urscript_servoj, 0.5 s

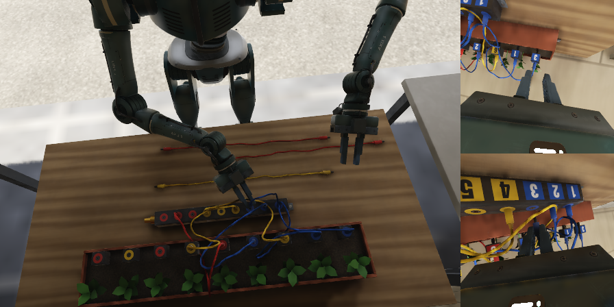R joints 39 7 -65 83 0 -46 46, 564 96 914, 75 43 -51, -50 87 0, 11. L joints 56 90 -80 119 16 -21 71, 496 381 1020, 86 -14 -50, 17 99 0, 24. Torso joints 470. Base. Camera 752 58 1729, -40 -1 -92, 8 100 -4
servoj([0.6844, 0.1258, -1.1283, 1.4416, -0.0087, -0.8062, 0.8001]) # right
rq_move(230) # right
servoj([0.9792, 1.5645, -1.4039, 2.0695, 0.2826, -0.3741, 1.2370]) # left
rq_move(200) # left
set_torso([0.470])
set_base([0.000, 0.000, 0.0000])

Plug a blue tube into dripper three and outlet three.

servoj([0.6564, 0.1123, -1.1281, 1.3824, -0.0497, -0.7456, 0.8153]) # right
rq_move(255) # right
servoj([0.9795, 1.5638, -1.4042, 2.0682, 0.2832, -0.3736, 1.2364]) # left
set_base([0.000, 0.000, 0.0004])
